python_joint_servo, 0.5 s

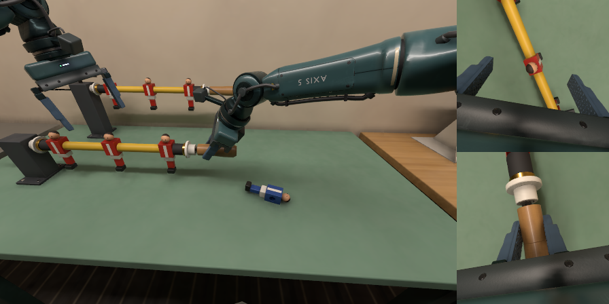R joints 123 10 -119 85 -50 41 -35, 516 86 114, 22 50 -84, 97 0 26, 30. L joints 137 49 -125 71 -53 96 -109, 500 350 219, 5 -21 -98, -80 58 -17, 110. Torso joints 244. Base. Head 4 33. Camera 118 6 372, 83 5 -55, 7 -100 0
right.servo_j([2.139, 0.177, -2.069, 1.475, -0.879, 0.722, -0.618])
right.gripper.move(0.030)
left.servo_j([2.389, 0.863, -2.176, 1.238, -0.922, 1.683, -1.910])
left.gripper.move(0.110)
torso.move(0.244)
base.move(0.000, 0.000, 0.000)
head.move(0.065, 0.580)

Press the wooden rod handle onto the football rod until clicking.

right.servo_j([2.130, 0.110, -2.058, 1.417, -0.876, 0.738, -0.599])
right.gripper.move(0.019)
left.servo_j([2.386, 0.866, -2.177, 1.233, -0.922, 1.683, -1.916])
base.move(0.000, 0.000, -0.001)
head.move(0.065, 0.578)
